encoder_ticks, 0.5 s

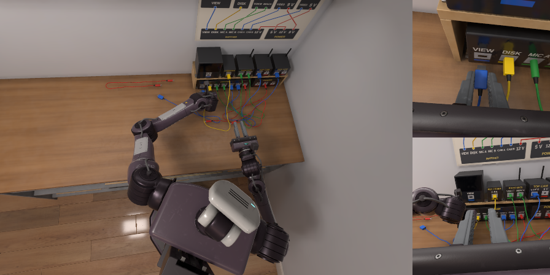R joints 2 30 -34 135 1 -35 25, 489 0 259, 83 55 -9, 56 -83 0, 20. L joints 49 30 -56 75 -33 -69 106, 695 235 44, 61 36 -70, 51 -86 0, 19. Torso joints 641. Base. Camera 42 93 1149, 34 2 -94, 39 -91 12
2067,2386,1663,3588,2060,1652,2327,20,2609,2394,1414,2907,1672,1264,3259,19,641,0,0,2048

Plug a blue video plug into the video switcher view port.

2067,2386,1663,3588,2060,1652,2327,20,2614,2393,1412,2896,1677,1272,3253,0,641,0,0,2048
